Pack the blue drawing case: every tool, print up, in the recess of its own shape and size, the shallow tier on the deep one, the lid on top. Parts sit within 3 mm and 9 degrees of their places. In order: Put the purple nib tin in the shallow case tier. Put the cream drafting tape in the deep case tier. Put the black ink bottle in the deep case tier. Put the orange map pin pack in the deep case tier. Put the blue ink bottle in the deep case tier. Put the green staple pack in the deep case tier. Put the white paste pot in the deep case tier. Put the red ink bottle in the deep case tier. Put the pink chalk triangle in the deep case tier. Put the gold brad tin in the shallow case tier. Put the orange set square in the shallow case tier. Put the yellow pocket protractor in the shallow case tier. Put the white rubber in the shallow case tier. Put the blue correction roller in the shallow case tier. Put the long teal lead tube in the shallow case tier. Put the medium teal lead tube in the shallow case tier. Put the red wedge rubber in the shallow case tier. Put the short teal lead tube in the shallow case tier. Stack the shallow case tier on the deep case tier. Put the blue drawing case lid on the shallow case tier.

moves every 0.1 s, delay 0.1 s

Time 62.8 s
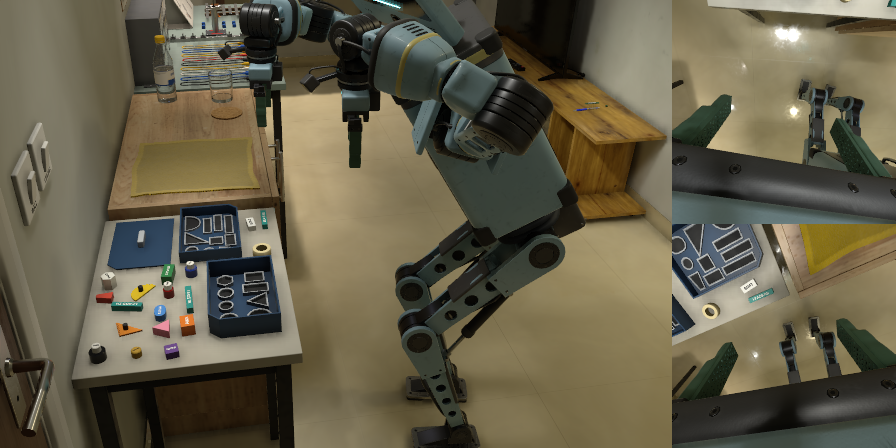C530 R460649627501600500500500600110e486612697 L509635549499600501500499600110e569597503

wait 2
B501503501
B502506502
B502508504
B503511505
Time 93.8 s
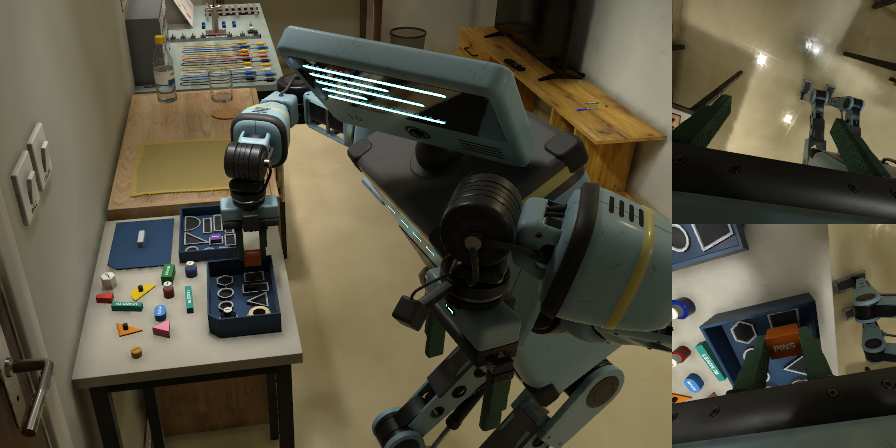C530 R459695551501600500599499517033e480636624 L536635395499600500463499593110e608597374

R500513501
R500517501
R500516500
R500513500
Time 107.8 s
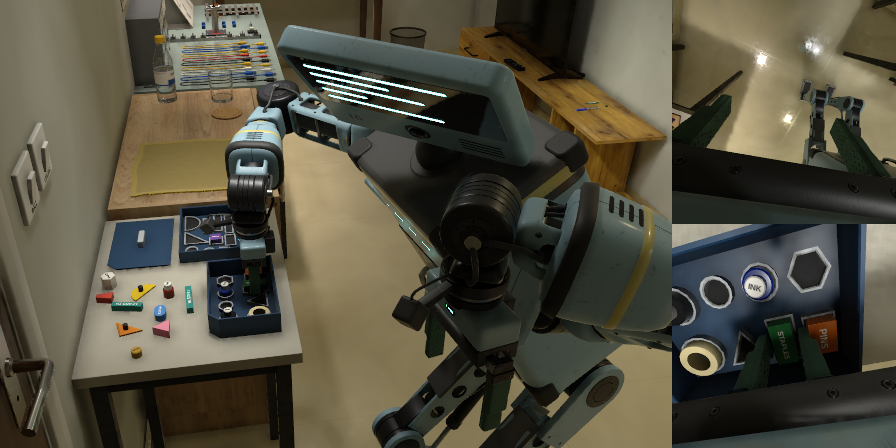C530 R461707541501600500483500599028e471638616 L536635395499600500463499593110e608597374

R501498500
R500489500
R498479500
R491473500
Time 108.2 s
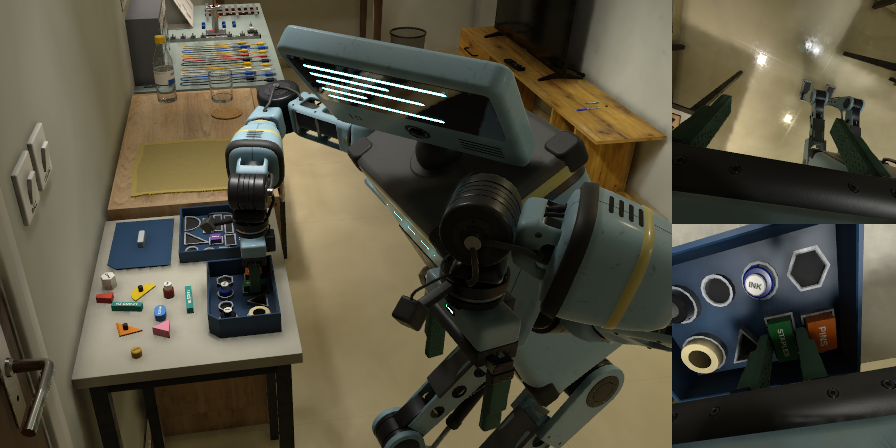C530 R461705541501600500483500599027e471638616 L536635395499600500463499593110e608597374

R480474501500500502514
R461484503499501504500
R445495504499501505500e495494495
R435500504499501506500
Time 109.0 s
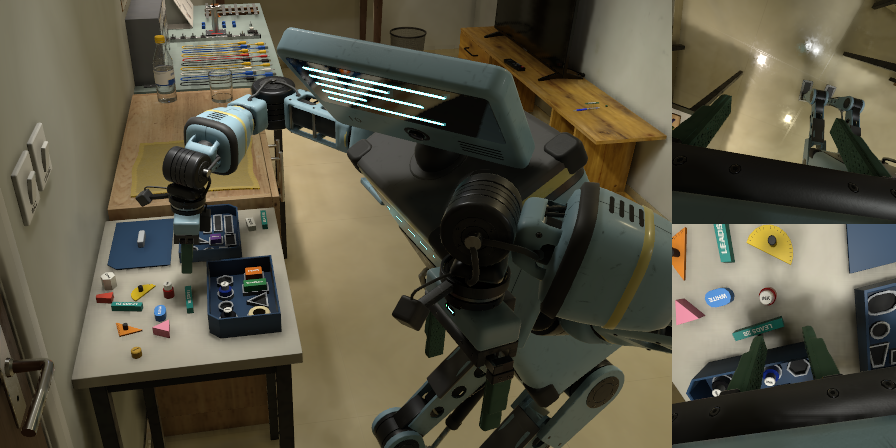C530 R423696544490599498486501599041e467634611 L536635395499600500463499593110e608597374

R430501504499501508500e482499474
R437504504499501507500
R446506504500501506500
R465510502500501504500
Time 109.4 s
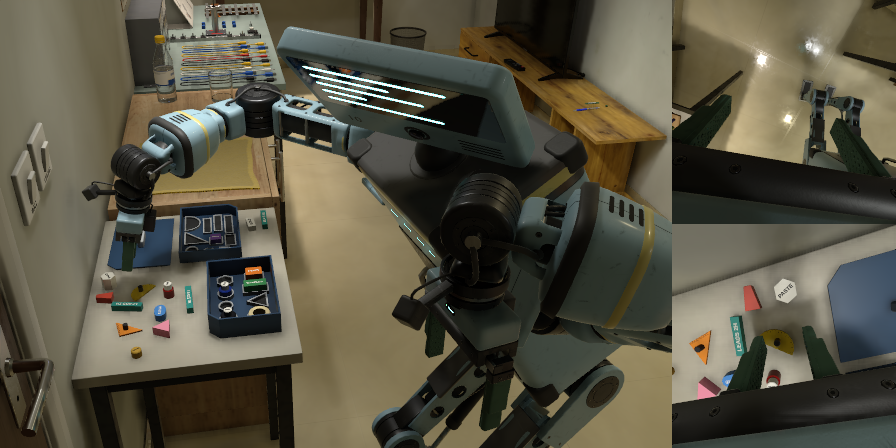C530 R393696546479598497488501599041e460634601 L536635395499600500463499593110e608597374

R481510500
R493507500500500502500
hold
hold
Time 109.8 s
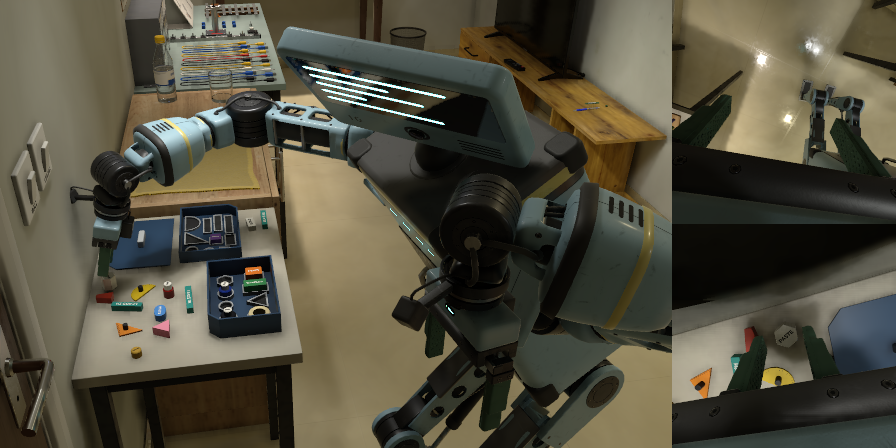C530 R383700547476597497489500599041e457637595 L536635395499600500463499593110e608597374

R500507501
R500514501
R500517501
R500515500
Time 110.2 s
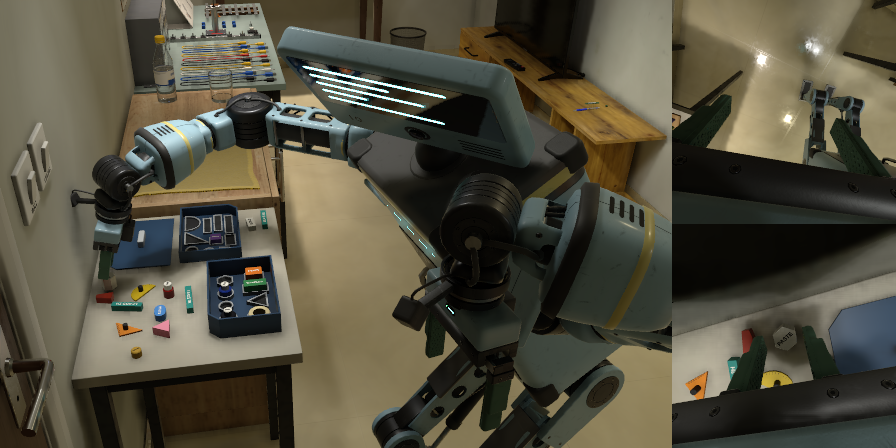C530 R383702547475597497489500599041e457638595 L536635395499600500463499593110e608597374

R500510500
R500505500500500500460
R500502500
hold
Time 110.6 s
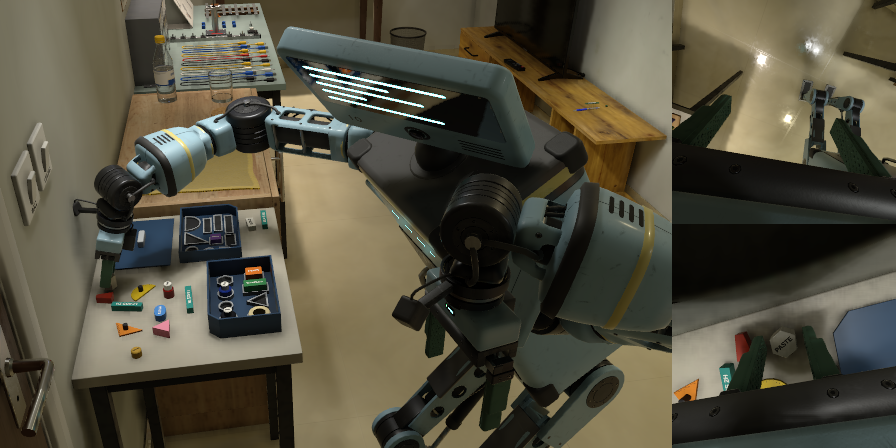C530 R383707547475597497489500599038e456640595 L536635395499600500463499593110e608597374

hold
R500498500
R500489500
R501477500500501500500
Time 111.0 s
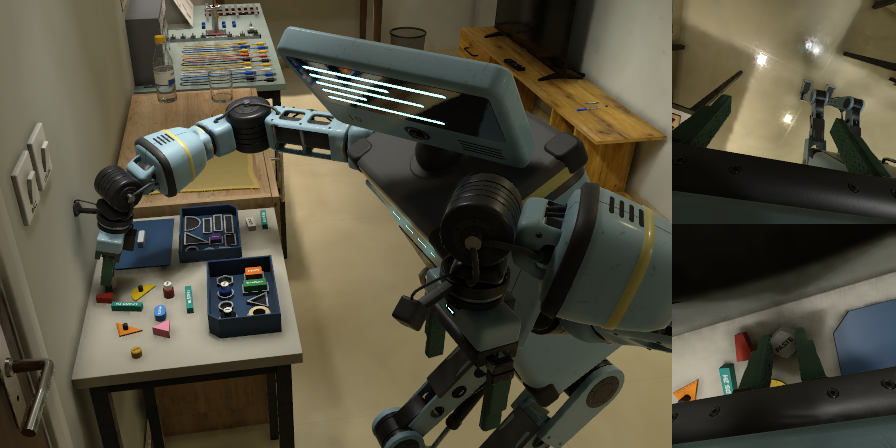C530 R383707547475597497489500599025e456640595 L536635395499600500463499593110e608597374

R507465500500505500500
R515460501500511500500
R529471501500521500500e508484514
R542488502500531500500
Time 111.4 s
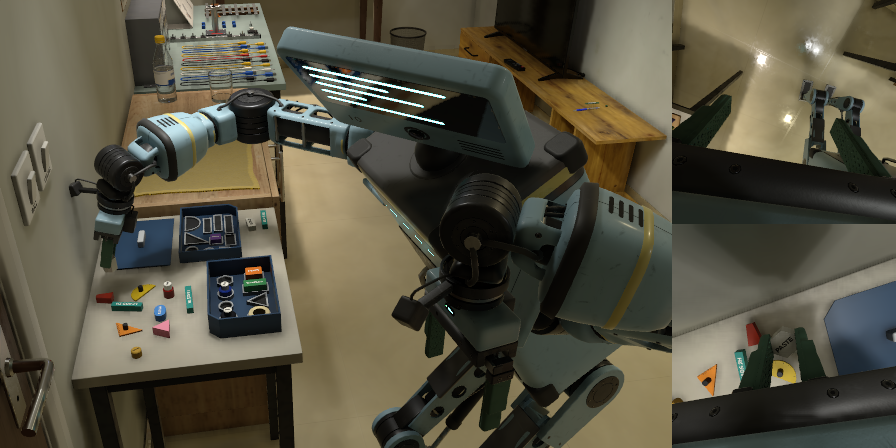C530 R386694547475597499497500600025e458635598 L536635395499600500463499593110e608597374

R551497502500537500500
R555500502500539499500
R556501502500540499500
R557501502500541499500e504497506
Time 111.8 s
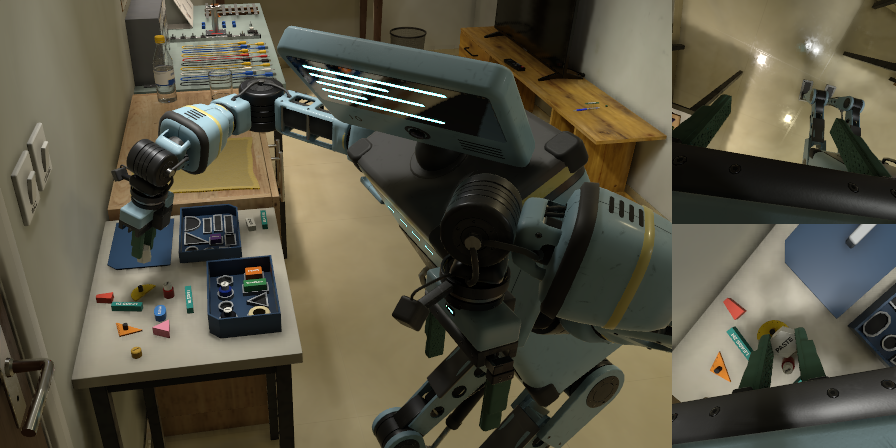C530 R407690547477597512546500589025e462632604 L536635395499600500463499593110e608597374

R557501501500541499500
R557501501500540499500
R552504501500536499500
R543507500500530499500
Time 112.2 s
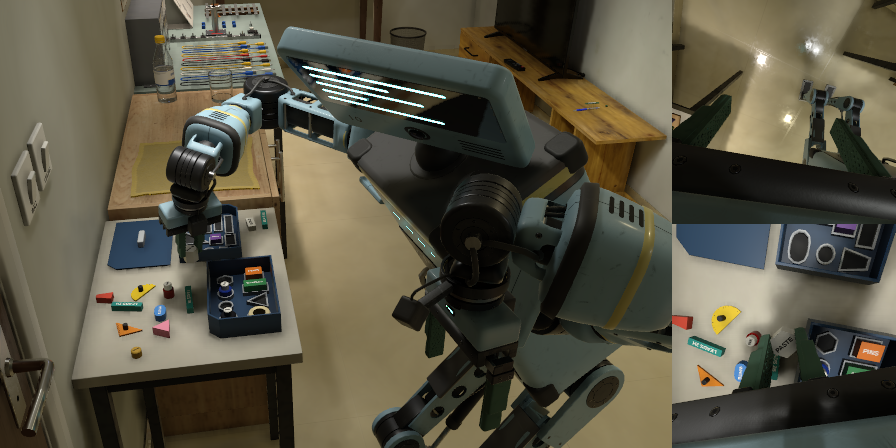C530 R431690548488597523588500548025e464632607 L536635395499600500463499593110e608597374

R529509500500520499500
R515509500500511499500
R506506500
hold
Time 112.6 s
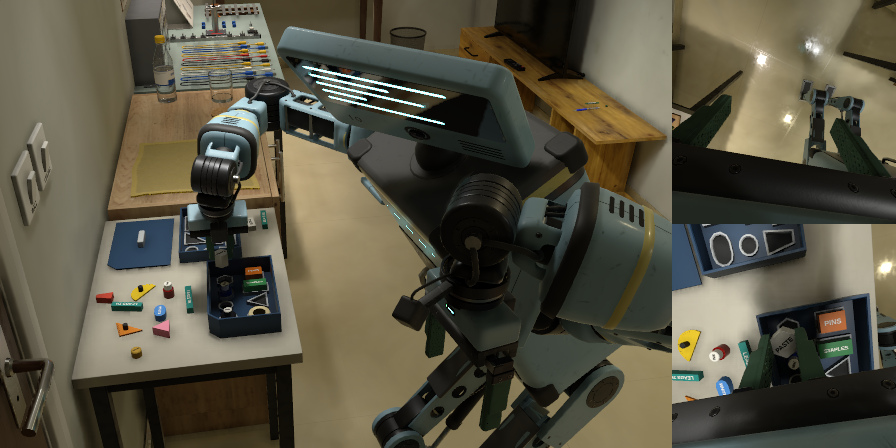C530 R444693548496597526598499518025e465633608 L536635395499600500463499593110e608597374

hold
hold
R500505500
R499511500
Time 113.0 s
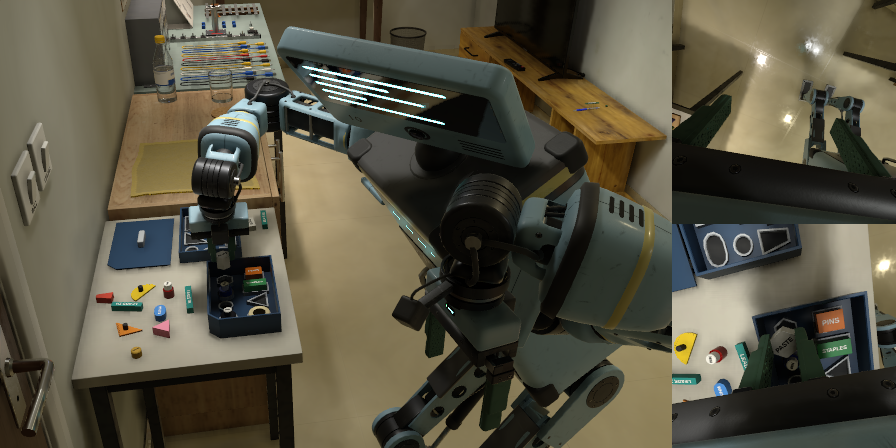C530 R444694548497597526599499517025e465634608 L536635395499600500463499593110e608597374

R499516500
R500517500e499503499
R500514500
R500511500
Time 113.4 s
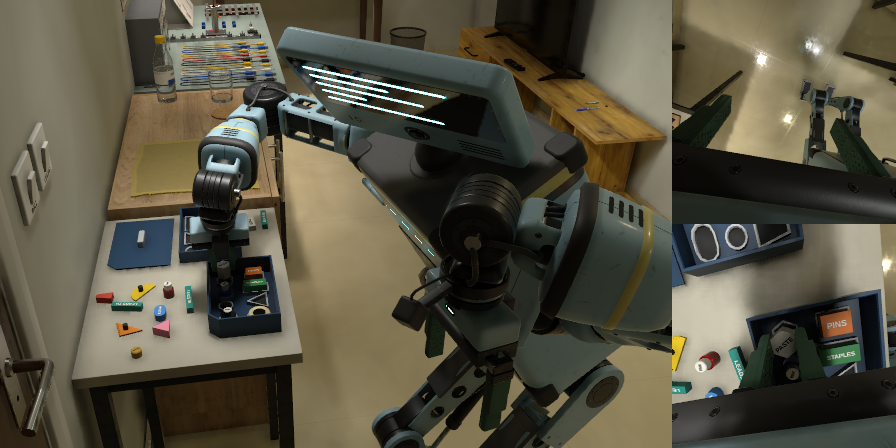C530 R444701548497597526599499517025e464635607 L535635395499600500463499593110e608597374

R500512500
R500512500
R500508500
hold
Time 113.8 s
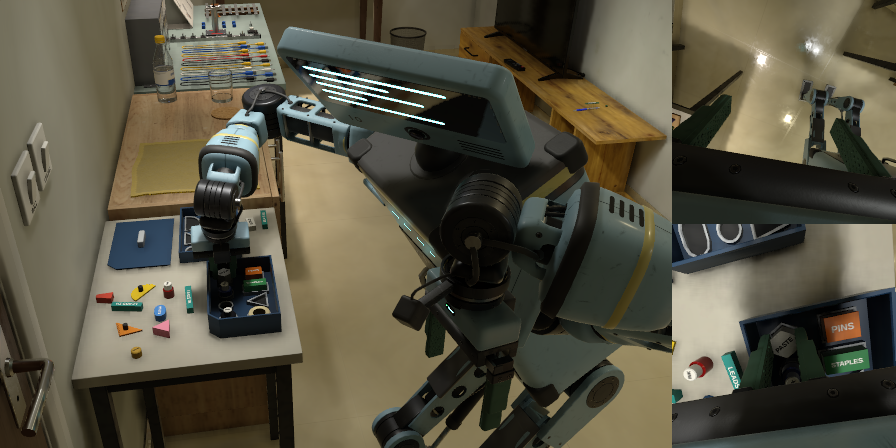C530 R444705548497596526599499517025e464637607 L536635395499600500463499593110e608597374

hold
R500501500500500500510
R500501500500500500504
hold
hold
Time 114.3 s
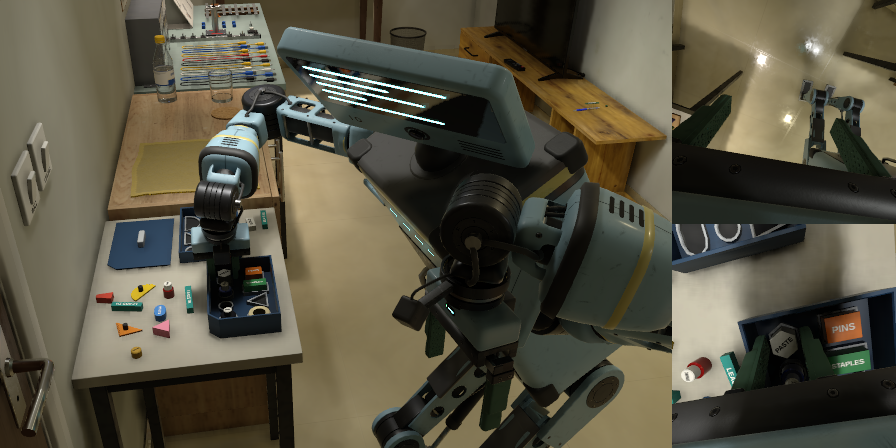C530 R444706548497596526599499517029e464637607 L536635395499600500463499593110e608597374

R500494500
R500483500
R500475500
R500474500
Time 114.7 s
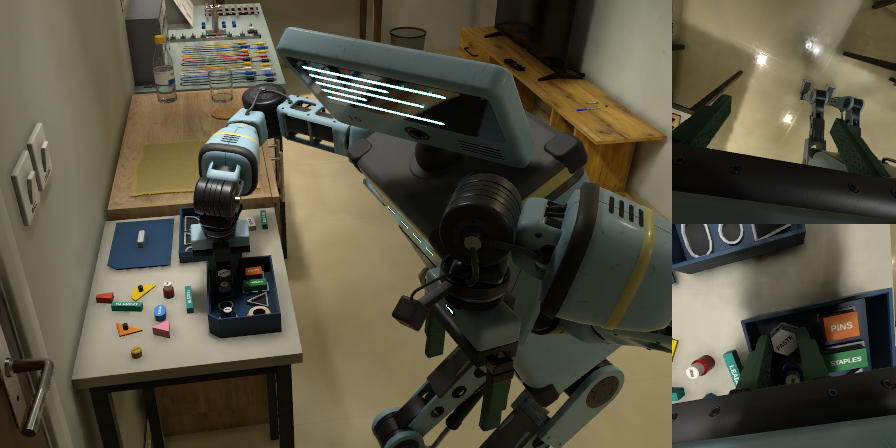C530 R444702548497597526599499517029e464636607 L536635395499600500463499593110e608597374

R495481499499500499500
R488491496497501499500
R475499492493501499500
R459501486489500498500e495499493
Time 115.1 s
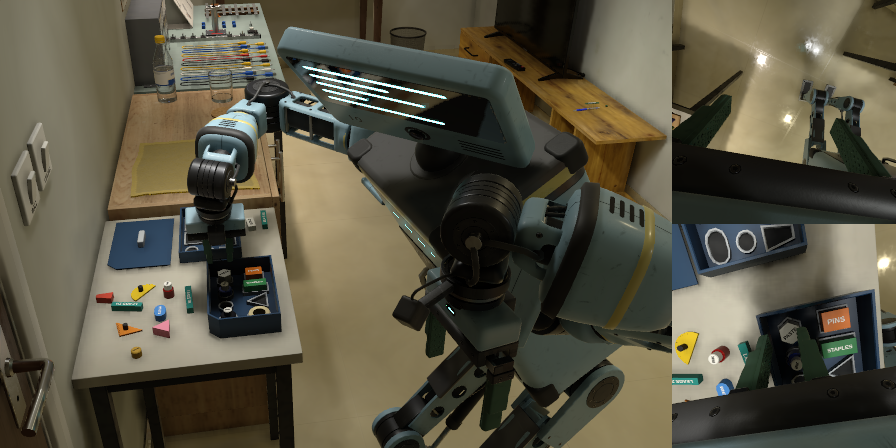C530 R442694547497597524599499517029e464634608 L536635395499600500463499593110e608597374

R450503483487500498500e493499490
R451506484487500498500
R462509487489500498500
R476511492493500499500
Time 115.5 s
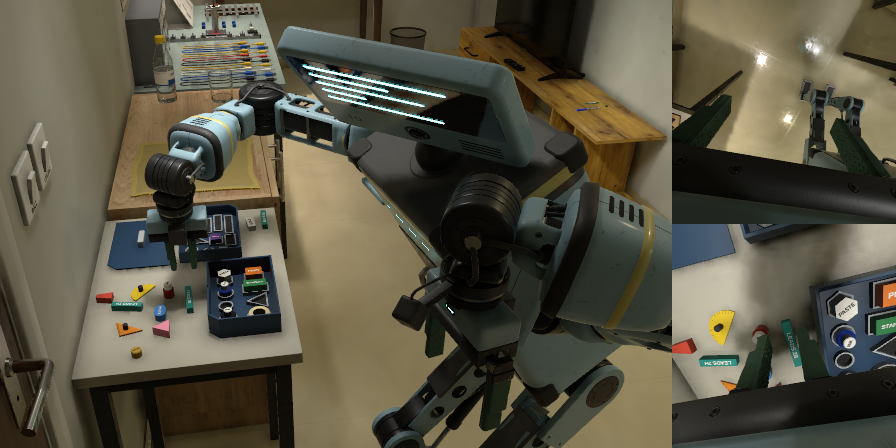C530 R423696541501600507599498516029e461634603 L536635395499600500463499593110e608597374

R489509496
R497505499499500501500
hold
hold
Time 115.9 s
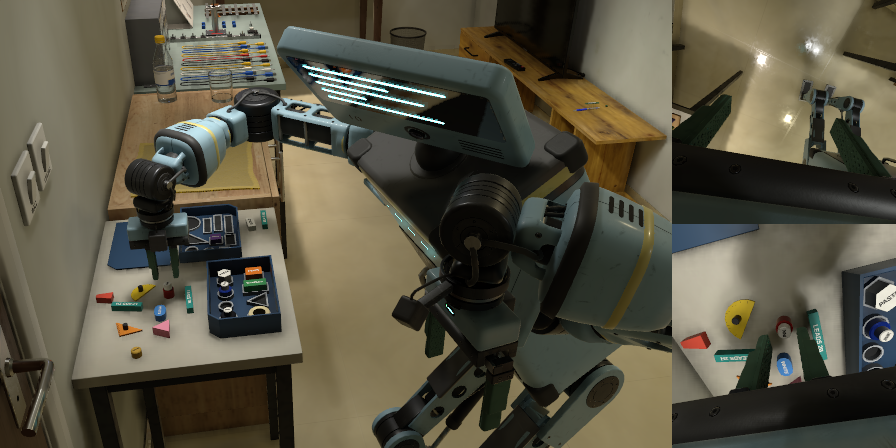C530 R416699539501600500599499516029e460636601 L536635395499600500463499593110e608597374

hold
R500506500
R500512500
R501514500500499500500
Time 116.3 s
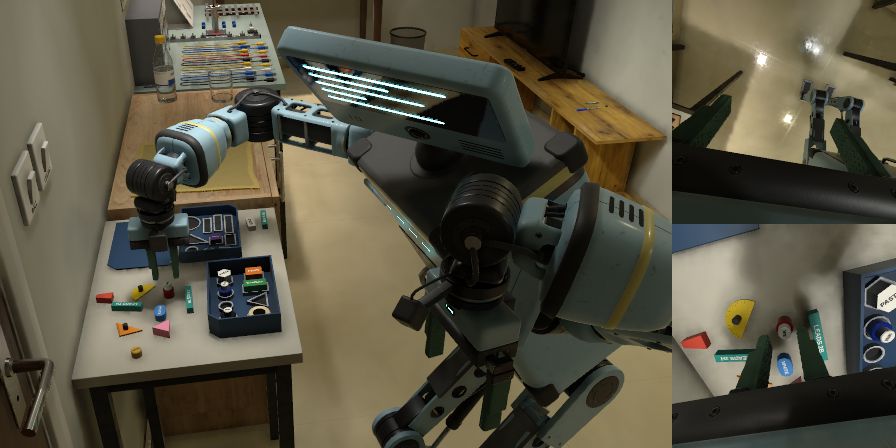C530 R416700539501600500599499516029e460637601 L536635395499600500463499593110e608597374

R500513500
R500509500
R500504500500500500471
hold
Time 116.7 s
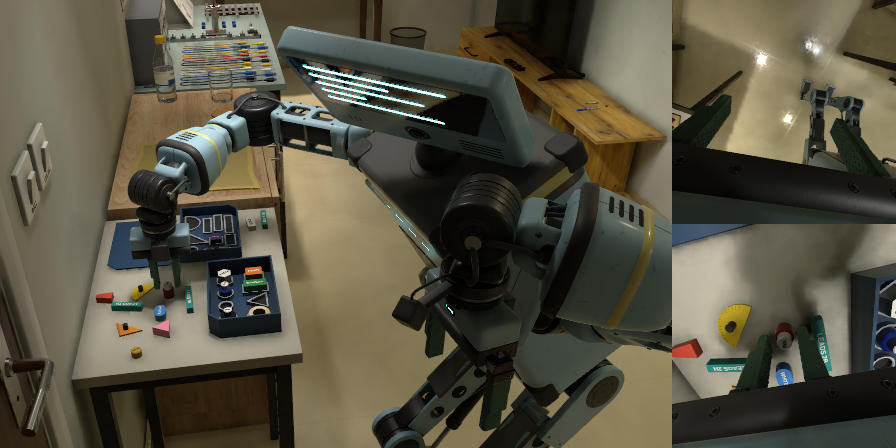C530 R417705539501600500598499517029e460639601 L536635395499600500463499593110e608597374

R500501500
hold
R500499500
R500489500
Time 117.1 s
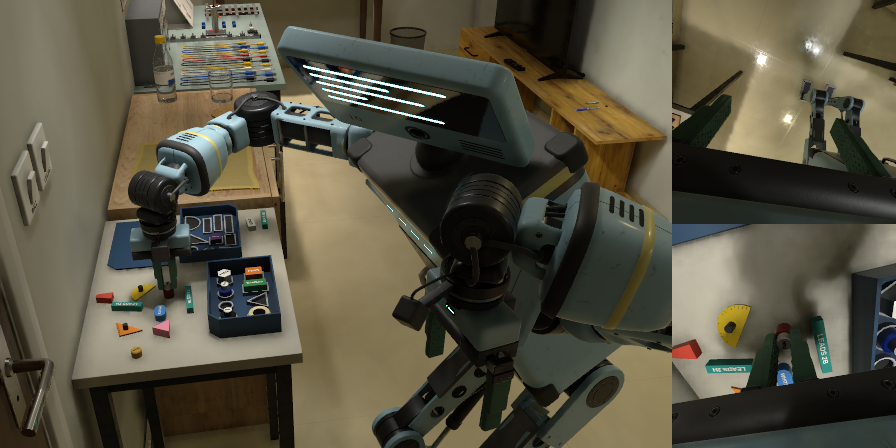C530 R417706539501600500599499517014e460639601 L536635395499600500463499593110e608597374

R501477500
R509465497
R520461492e502483503
R538472485e503487504
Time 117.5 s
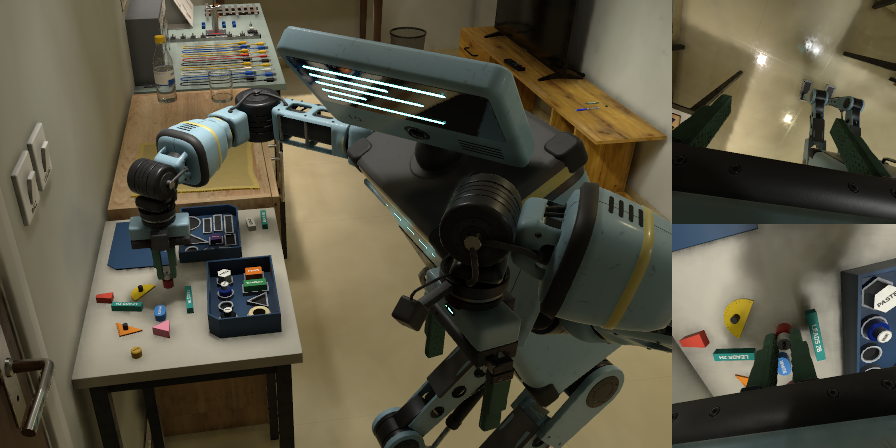C530 R418697538501600500598499517014e460636602 L535635395499600500463499593110e608597374

R553487480e503494504
R556499479e501499502
R551505480e498499497
R535508486
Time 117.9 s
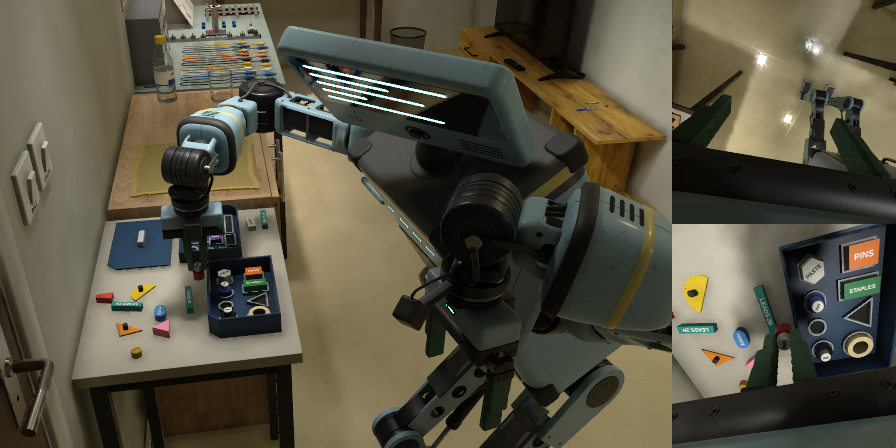C530 R437689531500600500599500517014e462632603 L536635395499600500463499593110e608597374

R518509492
R507508497
R502503499
hold
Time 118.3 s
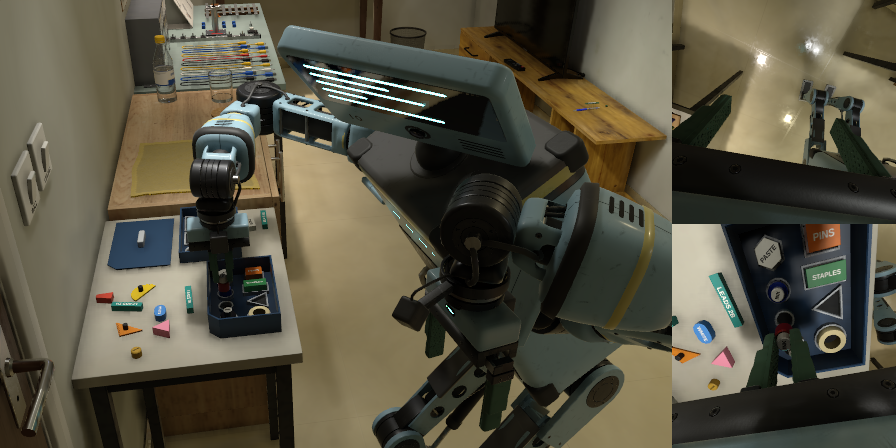C530 R447692527501600500599499517014e461633602 L536635395499600500463499593110e608597374

hold
R500505500
R500511499
R500516499
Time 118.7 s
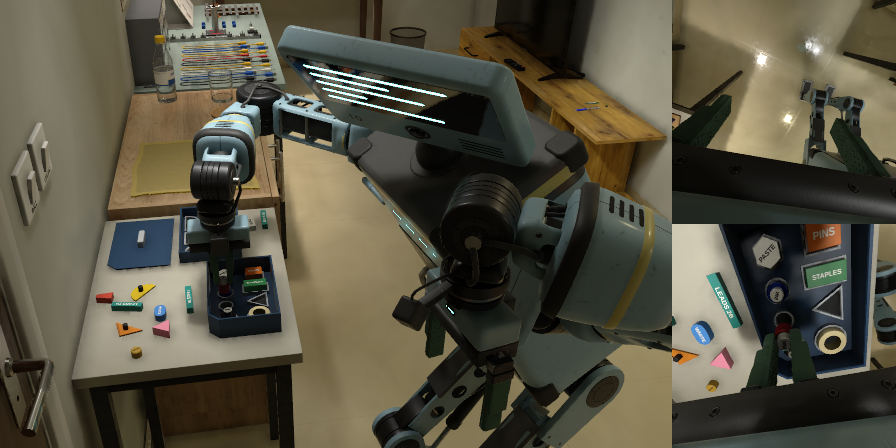C530 R448694527501600500599499517014e461633602 L536635395499600500463499593110e608597374

R500517500
R500515500
R500512500
R500512500
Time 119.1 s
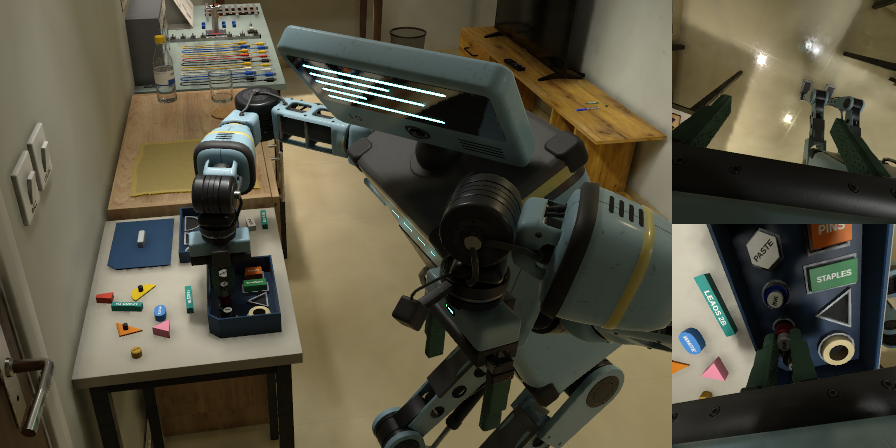C530 R448701526501600500599499517014e460636602 L536635395499600500463499593110e608597374

R500512500
R500508500
hold
hold
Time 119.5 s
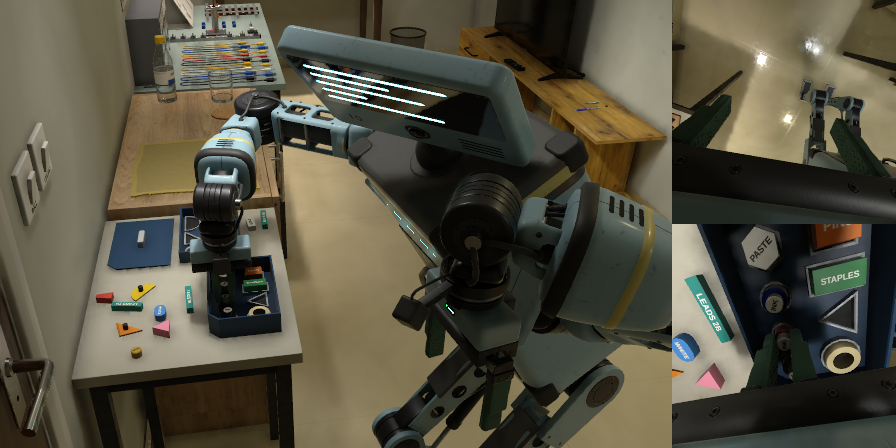C530 R448704526501600500599499517014e460638601 L536635395499600500463499593110e608597374

hold
R500500500
hold
hold
hold
R500500500500500500510
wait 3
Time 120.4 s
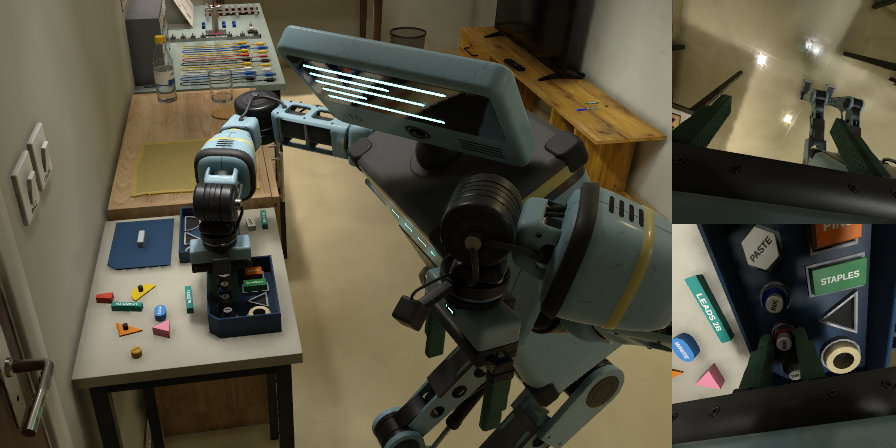C530 R448704526501600500599499517024e460638601 L536635395499600500463499593110e608597374

R500496500
R500486500
R497478498
R490476494
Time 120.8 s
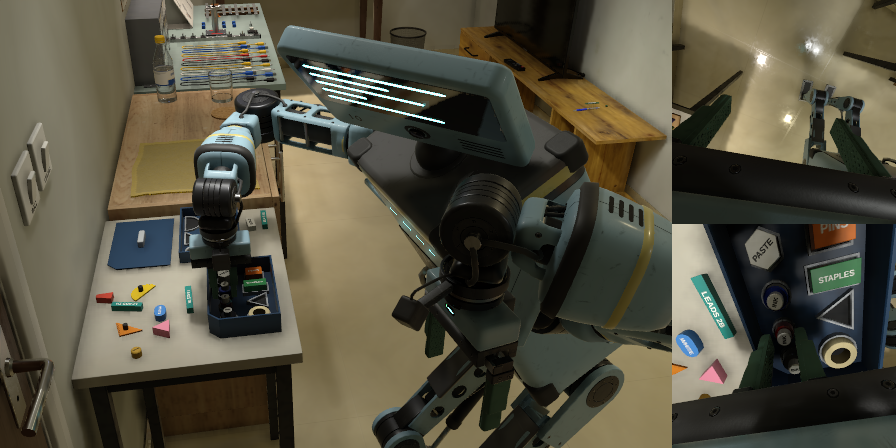C530 R448700526501600500599499517024e460637601 L536635395499600500463499593110e608597374

R477481486500499500516
R460491476
R450499470500499500500e482498461
R449504469e484499460
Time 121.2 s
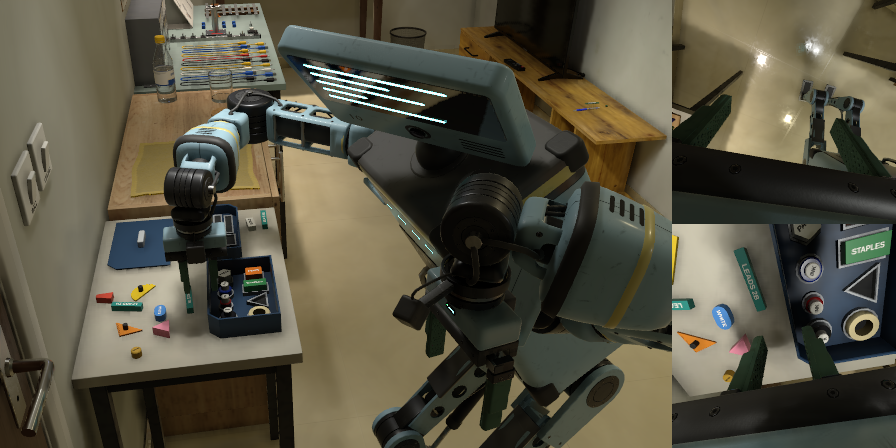C530 R432694517501600500598499518040e454635590 L536635395499600500463499593110e608597374

R457506474e487500462
R473509483500499500500e493503476
R487509493e497505489
R495505498
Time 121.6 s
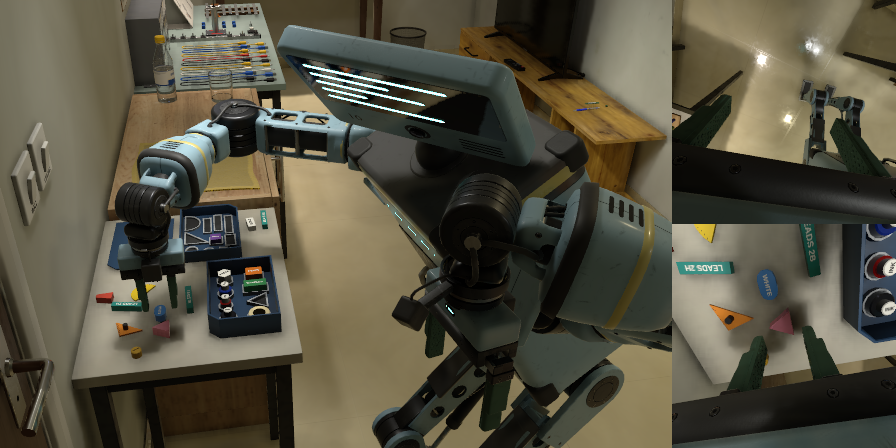C530 R419697510502600500598498519040e451635580 L536635394499600500463499593110e608597374

hold
R500500500
hold
R500503500
R500509500500499501500
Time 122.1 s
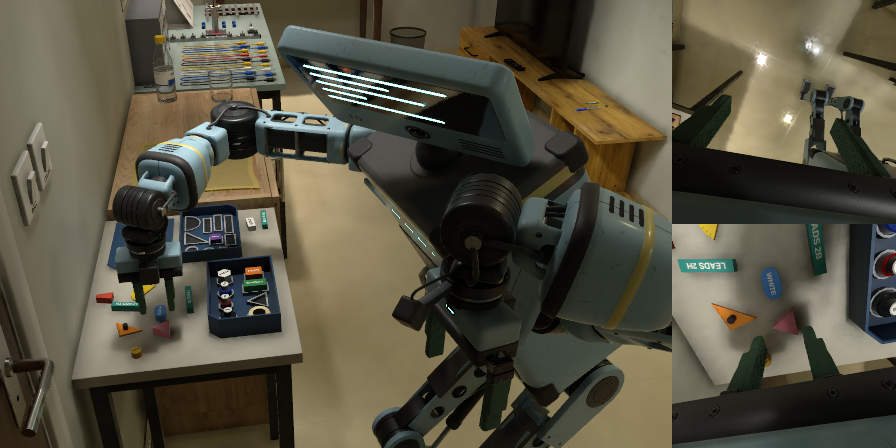C530 R419697510501600500598499519040e451636579 L536635395499600500463499593110e608597374

R500515500
R501520500
R500520500
R500517500
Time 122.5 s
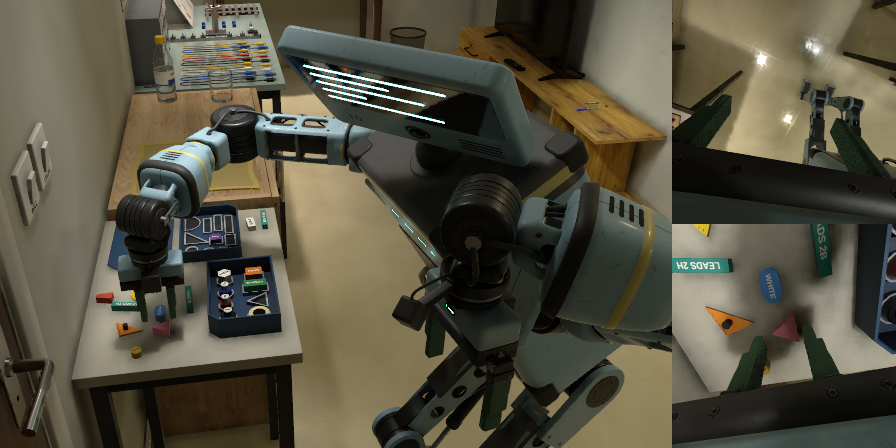C530 R419703510500600500598500520040e451638579 L536635395499600500463499593110e608597374

R500512500
R500507500
hold
hold
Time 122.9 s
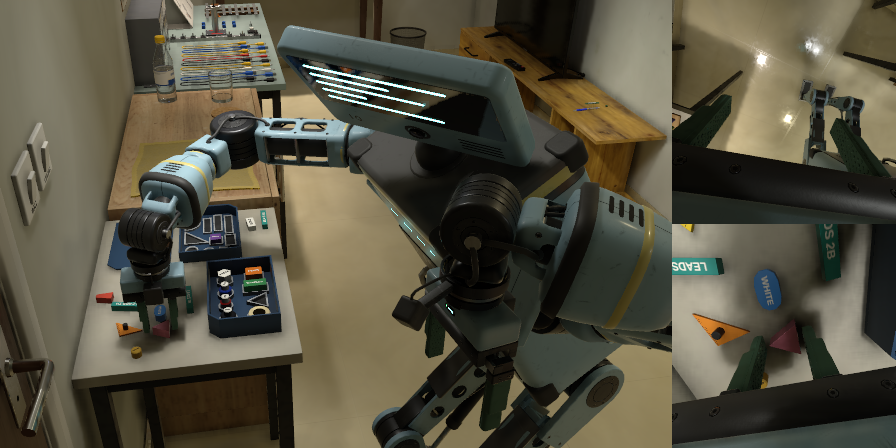C530 R419709510500600500598500520040e451641578 L536635395499600500463499593110e608597374

R500500500500500500460
hold
hold
hold
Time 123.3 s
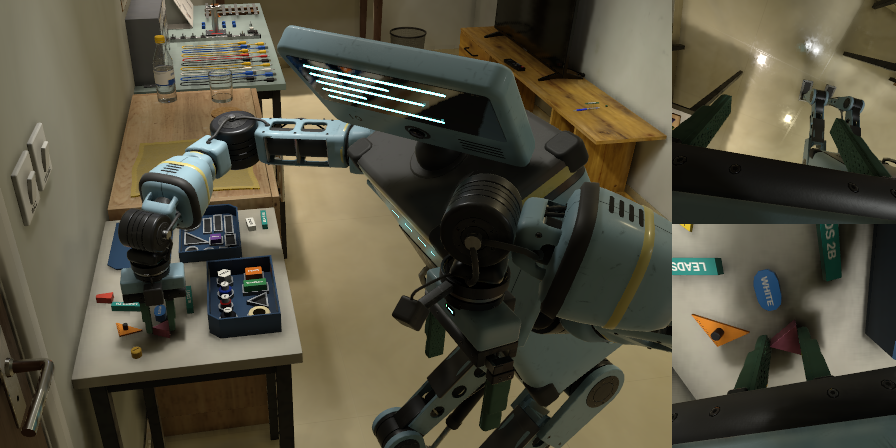C530 R419709510500600500598500520030e451641578 L536635395499600500463499593110e608597374

hold
R500491500
R500479500
R505467502
R513461506500500500500
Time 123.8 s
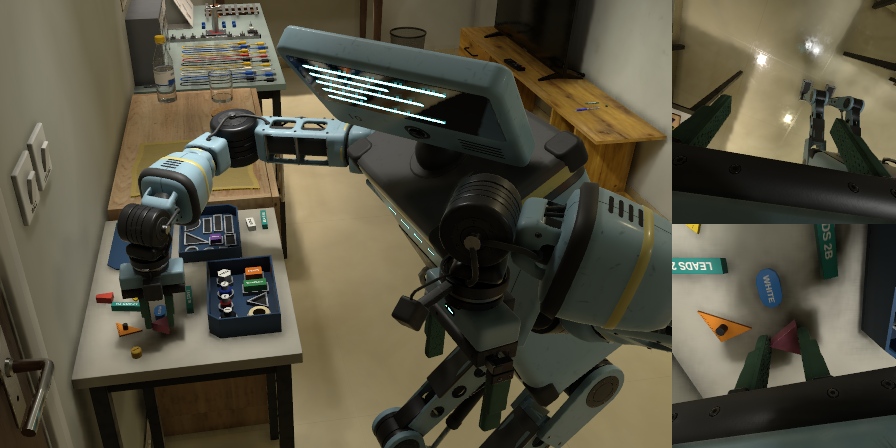C530 R419705510500600500598500520030e451639579 L535635395499600500463499593110e608597374

R525468513
R537484519500501500500e510489529
R545496523
R548500524500501499500
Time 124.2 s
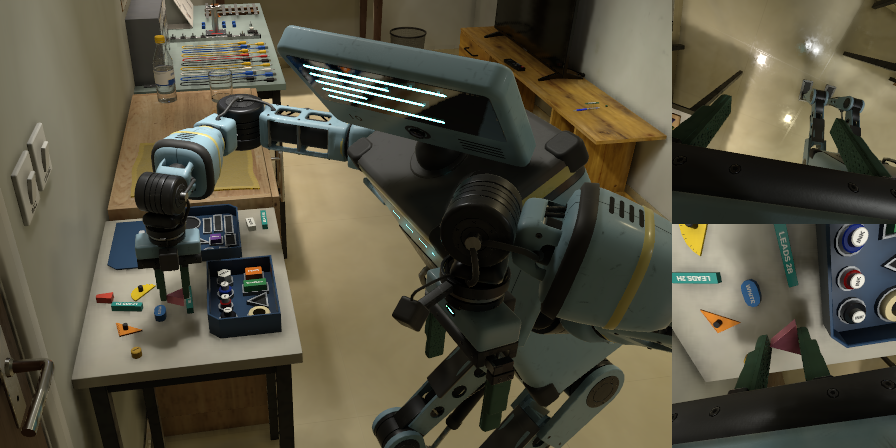C530 R429692514499600500598501520030e453634587 L536635395499600500463499593110e608597374

R550501525
R551501525501502499500
R546503522
R540506519500501499500e513500521
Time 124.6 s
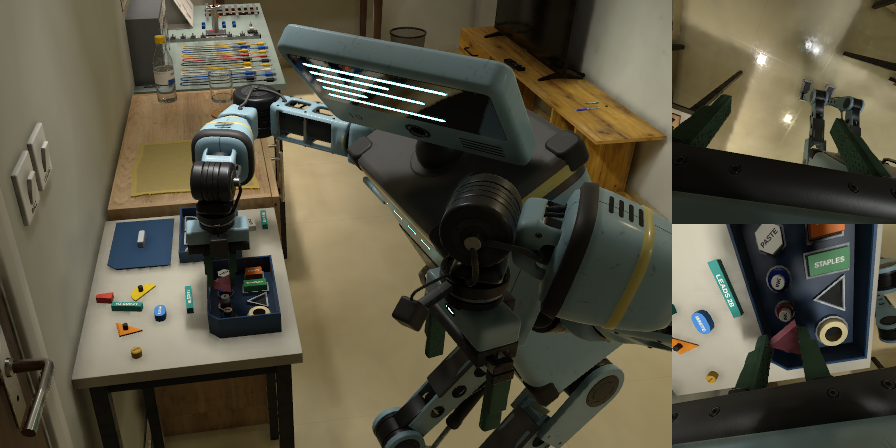C530 R450692525500600500598500518030e460634601 L536635395499600500463499593110e608597374

R528508514
R516509508
R506507503
hold
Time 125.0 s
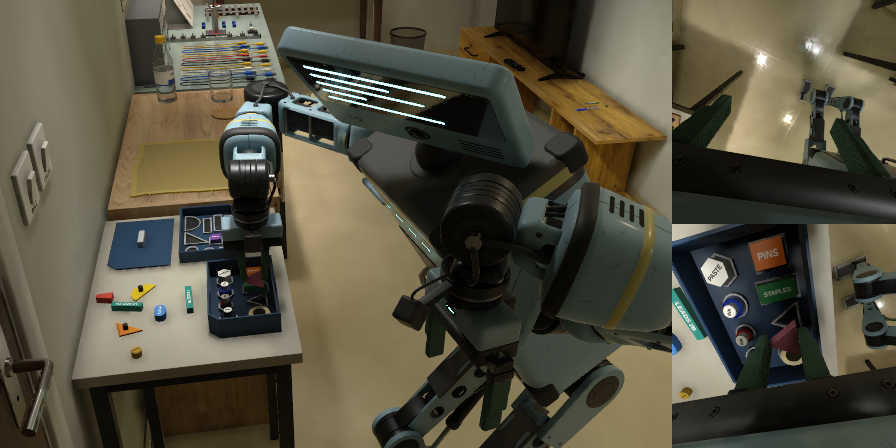C530 R463695531500600500599500517030e464635607 L536635395499600500463499593110e608597374

hold
hold
R500505500
R500511500500501499500
R500515499
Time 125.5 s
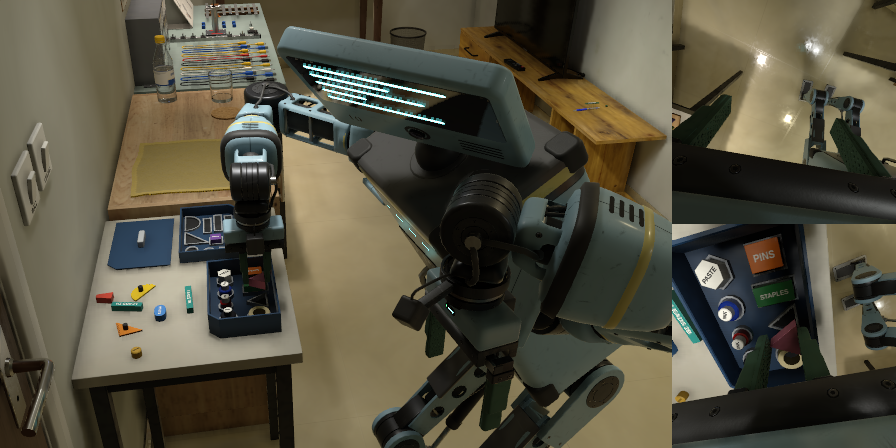C530 R463696531501600500599499517030e464635607 L536635395499600500463499593110e608597374

R499517499500500500500
R500515500
R500512501
R500511500
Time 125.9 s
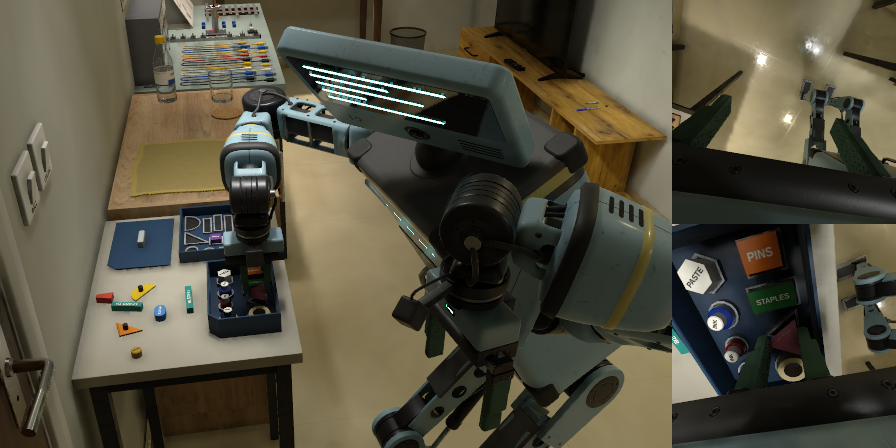C530 R463703531502600500599498517030e464638607 L536635395499600500463499593110e608597374

R500511500
R500508500
hold
hold
